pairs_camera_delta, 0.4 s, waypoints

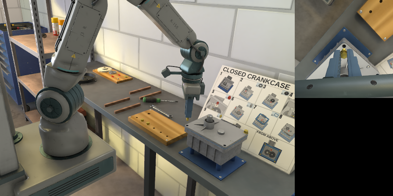R 144 52 893, -2 91 40, 4 -40 91, 11. Base. Camera 582, 2 -91 -40

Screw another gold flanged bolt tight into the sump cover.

position x=+0 y=+19 z=+9 grip=-4 | base forward=+0 left=+0 turn_left=+0.0
